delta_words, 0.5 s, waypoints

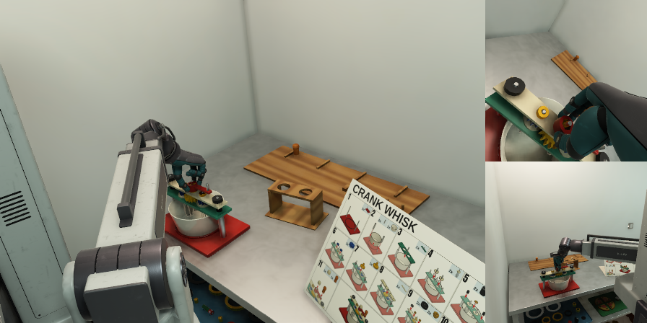R -227 689 1190, 1 100 -3, 68 2 74, 20, tips 15 30 122, 24 65 123, 6 67 122, -8 29 64, -17 31 57. Base. Camera 1701, -5 47 88, 99 11 0

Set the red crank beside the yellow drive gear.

R right 0 open 4t500498500i500501500m500502500r500500500l500500499 B500500500
